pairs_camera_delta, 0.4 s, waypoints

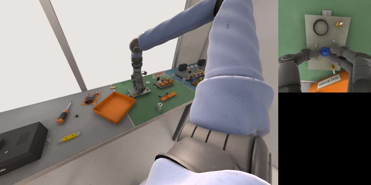R -12 -18 790, 1 79 61, 46 54 -70, 28, tips 0 -26 158, 15 25 161, -15 25 161. Base. Head -40 37. Camera 488, 0 -80 -61

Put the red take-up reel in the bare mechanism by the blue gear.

position x=+0 y=-7 z=-6 thumb thumb_x=+0 thumb_y=+0 thumb_z=+0 index index_x=+0 index_y=+0 index_z=+0 middle middle_x=+0 middle_y=+0 middle_z=+0 | head pan=-0.1 tilt=+0.0
